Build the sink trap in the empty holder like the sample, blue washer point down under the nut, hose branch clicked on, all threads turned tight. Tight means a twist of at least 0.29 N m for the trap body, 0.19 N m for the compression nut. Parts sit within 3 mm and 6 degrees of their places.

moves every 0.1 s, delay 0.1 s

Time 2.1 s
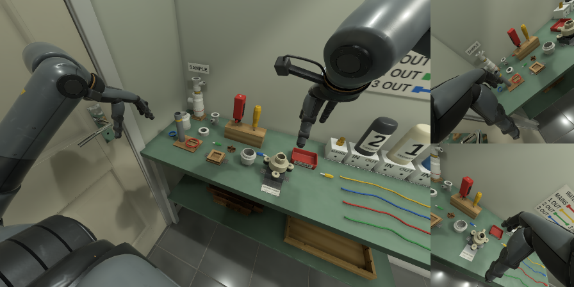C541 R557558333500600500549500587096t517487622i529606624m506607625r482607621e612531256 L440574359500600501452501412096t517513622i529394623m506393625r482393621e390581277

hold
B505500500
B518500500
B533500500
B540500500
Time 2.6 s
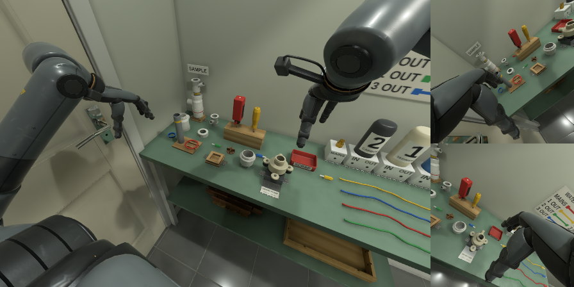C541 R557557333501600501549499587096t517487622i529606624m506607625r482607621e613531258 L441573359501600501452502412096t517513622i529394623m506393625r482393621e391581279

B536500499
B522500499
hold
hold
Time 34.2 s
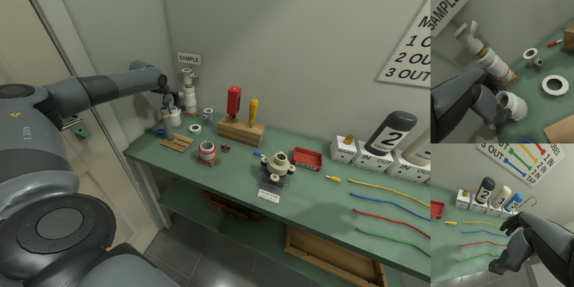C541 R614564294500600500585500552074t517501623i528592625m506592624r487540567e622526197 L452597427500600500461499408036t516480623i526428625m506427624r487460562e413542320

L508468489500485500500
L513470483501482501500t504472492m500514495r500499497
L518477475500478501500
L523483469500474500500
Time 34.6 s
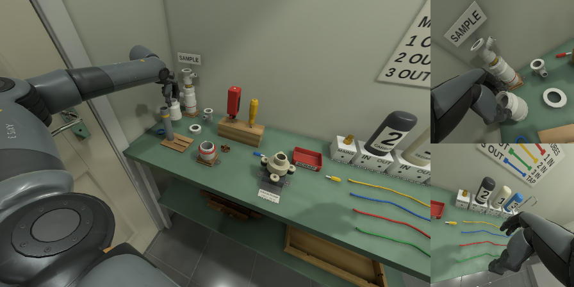C541 R614564294500600500585500552074t517501623i528592625m506592624r487540567e622526197 L456584421499600500483500401036t516480623i526428625m506427625r487459559e410537316

L527490464500471500500r500499498
L530495459500468500500
L532498457500466500500e510497509
L532498456500466500500e516500515
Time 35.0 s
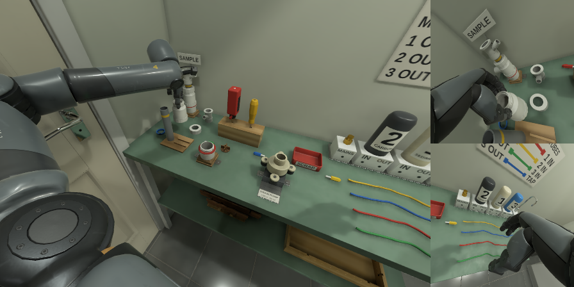C541 R614564294500600500585500552074t517501623i528592625m506592624r487540567e622526197 L467581405500600500527500404036t517480623i526428625m506427625r487458557e410535316

L533499456500466501500e522504521
L532500456499466501500e527505524
L530499459499467501500e530504524
L529499461499470500500e531497520
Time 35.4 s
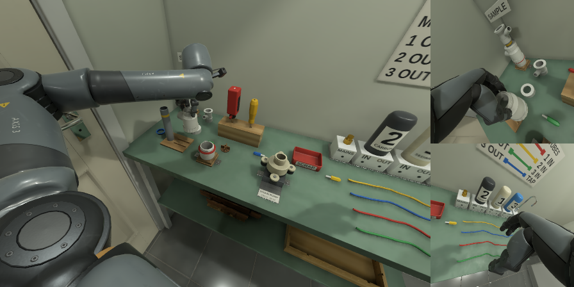C541 R614564294500600500585500552074t517501623i528592625m506592624r487540567e622526197 L481580387500600501570501429036t517480623i526428625m506427625r487458557e420537325

L527500464499473500500e533481514
L523499468499475501500e533469508
L519498473499479501500e528468503
L514499480499484500500e521477501
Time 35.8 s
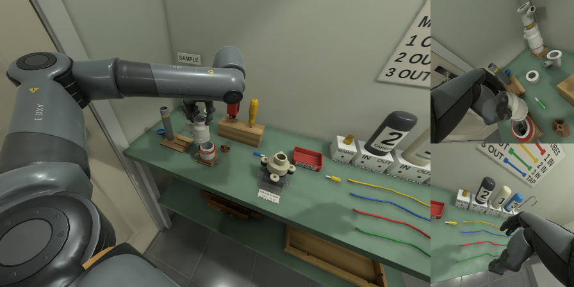C541 R614564294500600500585500552074t517501623i528592625m506592624r487540567e622526197 L491580373499600501592501461036t517480623i526428625m506427625r487458557e432527329

L509500487499489500500e514486500
L504500493e508493500
L501500498
L500500500499500500500
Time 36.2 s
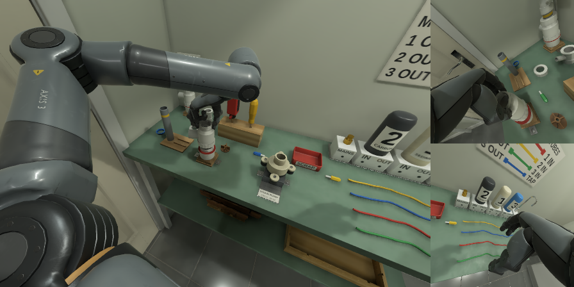C541 R614564294500600500585500552074t517501623i528592625m506592624r487540567e622526197 L495580368499600500596501473036t517480623i526428625m506427625r487458557e436523329

hold
hold
L500502499
L500503499500499499500e501497499
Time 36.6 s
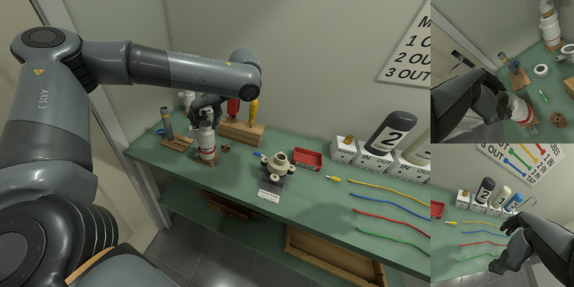C541 R614564294500600500585500552074t517501623i528592625m506592624r487540567e622526197 L495580368499600500596500473036t517480623i526428625m506427625r487458557e436523329

L500504499499499499500e501494498
L500503499e502494498
L500502499e502495498
L500502499500499500500e502495498
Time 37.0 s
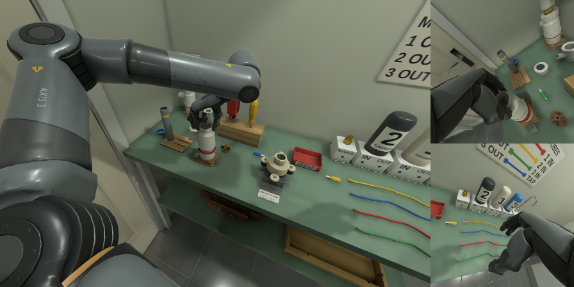C541 R614564294500600500585500552074t517501623i528592625m506592624r487540567e622527197 L495582367500600499596499474036t517480623i526428625m506427625r487458557e437521328

L500502500e502496499
L500503500e502496499
L499503500e502495498
L500503500e501496498
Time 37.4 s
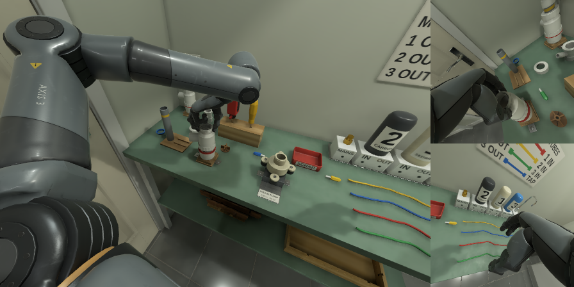C541 R614563294500600500585500552074t517501623i528592625m506592624r487540567e622527197 L495583367501600499597499475036t517480623i526428625m506427625r487458557e438519328

Le501497499
hold
hold
L500501500500506500500e497497497
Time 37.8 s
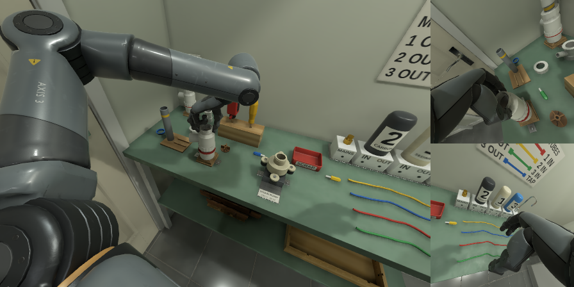C541 R614563294500600500585500552074t517501623i528592625m506592624r487540567e622526197 L495583367501600499597499475036t517480623i526428625m506427625r487458557e438518328

L500501500500513500500t505467490i499517496m500517494r500499500e494493494
L500501500500523500500t505465489i499518495
L500501500499534500500
L500501500499545499500m500517494
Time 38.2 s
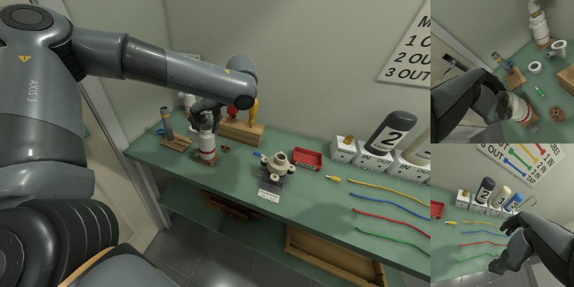C541 R614564294500600500585500552074t517501623i528592625m506592624r487540567e622526197 L495583368500600499587500451036t518480623i526428625m506428624r486457556e433517325

L501502500499553499500t503465488
L501502499499558499500
L501502499499559499500
L501502499499559499500
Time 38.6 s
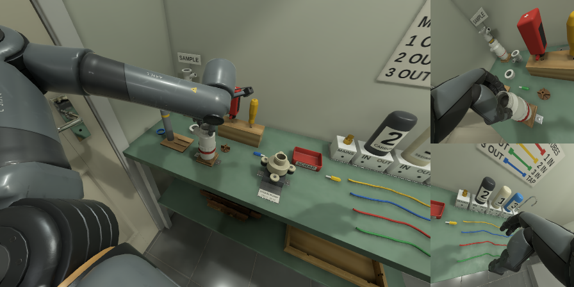C541 R614563294500600500585500552074t517501623i528592625m506592624r487540567e622527197 L496583368499600498528498404036t518480623i526428625m506427624r486457556e414524315

L501502499499558499500
L500502499499555499500
L500503499499551499500
L500503499499548499500
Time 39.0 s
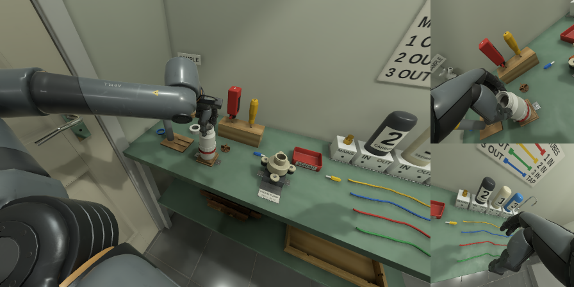C541 R615563294500600500585500552074t517501623i528592625m506592624r487540567e622527197 L496583367498600499448498415036t517480623i526428625m506428624r486457556e403529304

L500502500499546499500
L499503500499545499500
L499503500498546500500
L500503500498547500500e520488520
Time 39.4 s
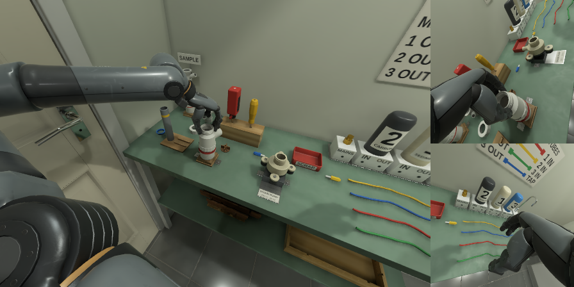C541 R614563294500600500585500552074t517501623i528592625m506592624r487540567e622526197 L496583367498600501406498466036t518480623i526428625m506428624r486457556e405528306

L500503500498550500500
L500502499499554500500
L500502499498557500500
L500502500498559500500e544496534
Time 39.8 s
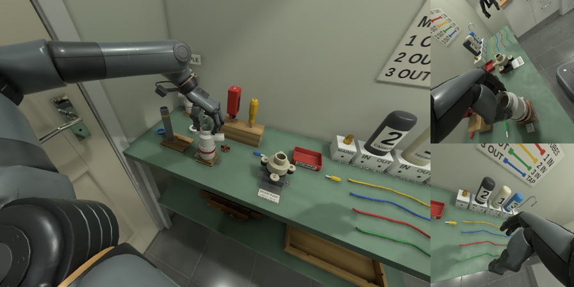C541 R614563294500600500585500552074t517501623i528592625m506592624r487540567e622526197 L495583367499600502408498539036t517480623i526428625m506428624r486457556e417524318

L500502500498559500500
L500502499498560500500e545501526
L499502499498559501500
L499502500499559501500e538500515
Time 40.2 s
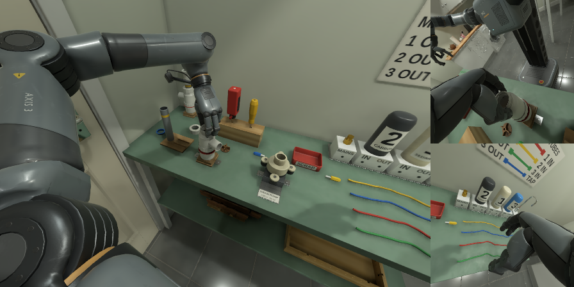C541 R614564294500600500585500552074t517501623i528592625m506592624r487540567e622526197 L495584367501600502470499595036t517480623i526428625m506428624r486457556e435524329

L500502500499557500500
L500501500499554500500e523498506
L500501500499546501500
L500501500499533501500
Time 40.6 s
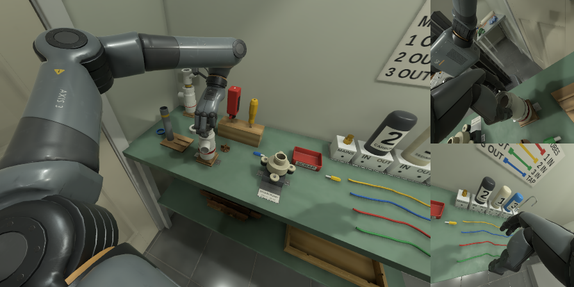C541 R614563294500600500585500552074t517501623i528592625m506592624r487540567e622526197 L495584367502600501548498588036t518480623i526428625m506428624r486457556e444523332

L500501500499522501500e505498501
L500501500499515501500
L500501500500510500500
hold
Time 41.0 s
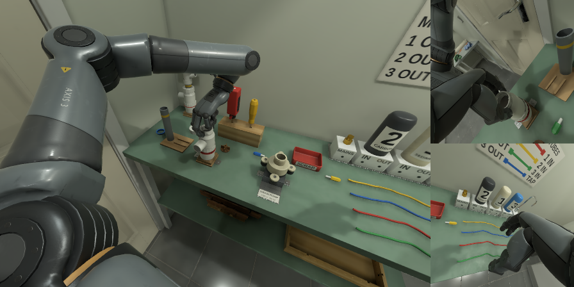C541 R614564294500600500585500552074t517501623i528592625m506592624r487540567e622527197 L495584367501600500573499569036t518480623i526428625m506428624r486457556e445523332

Lt502465488
hold
hold
Lt501482496i499509498m500509497
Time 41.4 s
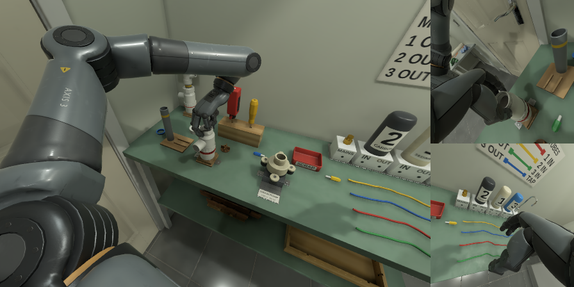C541 R614564294500600500585500552074t517501623i528592625m506592624r487540567e622527197 L495584367501600500574499567036t517480623i526428625m506427624r486457556e445523332

Lt501500500i500500501m500501500
L500501499500498501500t501501500i500499500m500499500
L500501499500495501500t501501500i500498500m500499500
L500501500500486500500t500501500i500498500m500498500e502497499
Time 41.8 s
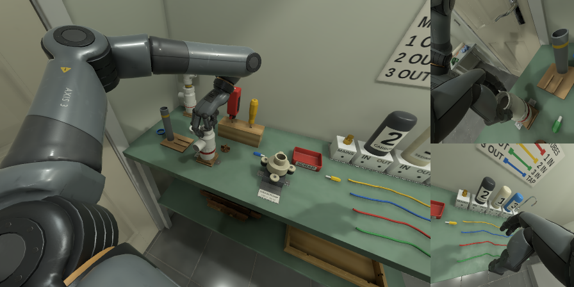C541 R614564294500600500585500552074t517501623i528592625m506592624r487540567e622526197 L495584367500600500572499569040t517483624i526426625m506426625r486457556e445523332

L500501500500475500500t500502500i500497500m500497500
L501500500500460500500t500506500i501493500m500493500r500502504
L500500499500448500500t500505500m500495500r500503506e486501497
L500500499500442500500t500502500i500497500r500502507
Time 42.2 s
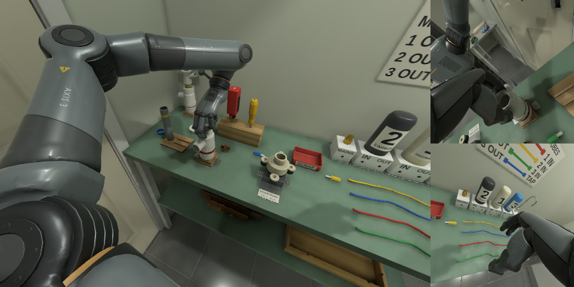C541 R614563294500600500585500552074t517501623i528592625m506592624r487540567e622526197 L495585367500600500526500597051t517487624i527420625m506420625r487459560e443523331

L500499500500441500500r500501506e470497489
L500499500500441500500r500500504
L500499500501440500500
L500500499501441500500r500500501e455499473
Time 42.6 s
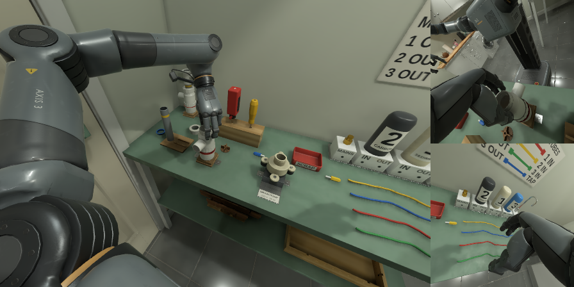C541 R614564294500600500585500552074t517501623i528592625m506592624r487540567e622527197 L495585367499600500443499582051t517487624i527420625m506420625r487460566e428522325

L500500499501441500500r500500501
L501499500501442500500
L501499500501444499500
L500500500501448499500
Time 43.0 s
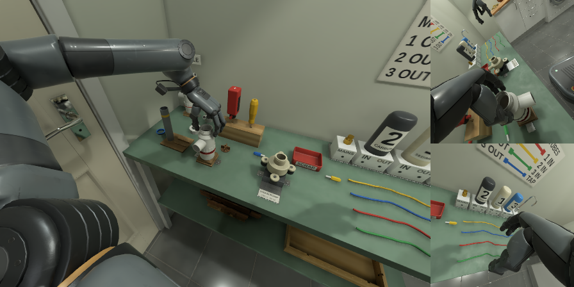C541 R614563294500600500585500552074t517501623i528592625m506592624r487540567e622526197 L495585367498600499401498511051t517487624i527420625m506420625r487460567e411524312

L501500499502453499500
L501499499502456500500
L502498500502456500500
L502499500501457500500
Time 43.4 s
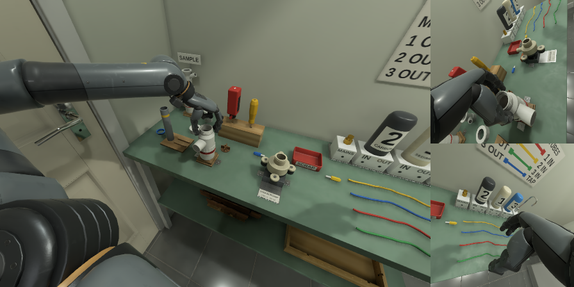C541 R614563294500600500585500552074t517501623i528592625m506592624r487540567e622526197 L496584367499600499416498446051t517487624i527420625m506420625r487460567e403529304

L501500500501455500500
L500500500502452500500
L501499500502449500500e516489517
L501499501501445500500
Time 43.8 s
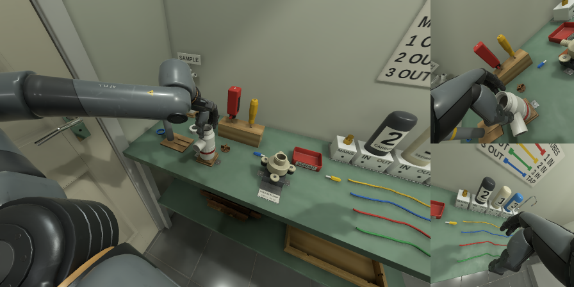C541 R614563294500600500585500552074t517501623i528592625m506592624r487540567e622526197 L496585367500600499471499404051t517487624i527420625m506420625r487460567e405528307

L500499501501442501500
L499500501501441501500e547475531
L499499501501444501500
L499498500501450502500
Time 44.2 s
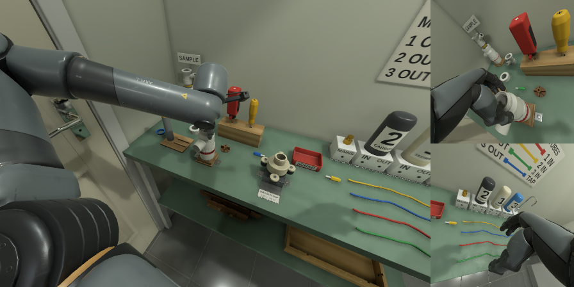C541 R614564294500600500585500552074t517501623i528592625m506592624r487540567e622526197 L495584368501600500552499415051t517487624i527420625m506420625r487460567e422518319

L499500499500459502500
L500500499500471501500e527491509
L500500499500482501500
L500499499500492501500
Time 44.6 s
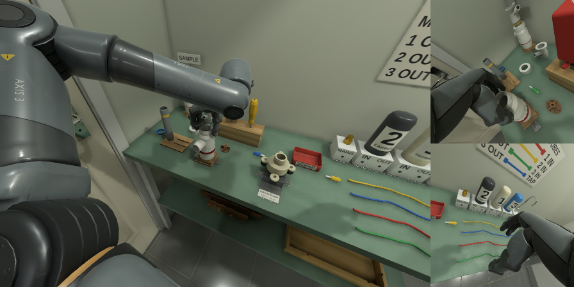C541 R614564294500600500585500552074t517501623i528592625m506592624r487540567e622526197 L495584367500600500584500446051t517487624i527420625m506420625r487460567e434514324

hold
hold
Lt500499500i500501500m500501500
Lt500495500i500505500m500505500
hold
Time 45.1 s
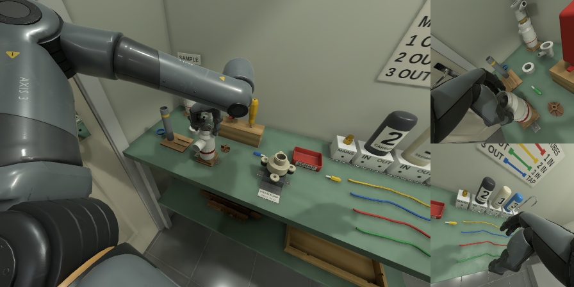C541 R614563294500600500585500552074t517501623i528592625m506592624r487540567e622526197 L495584367499600500585501448048t517486624i526421625m506421625r487460567e435514324

Lt500495500i499506500m500505500
L500500500500501500500t500496500i499506500m500505500
L500500500500502499500t499500500i499506500m500505500
L500500500500507499500t500494499i500504499m500503499
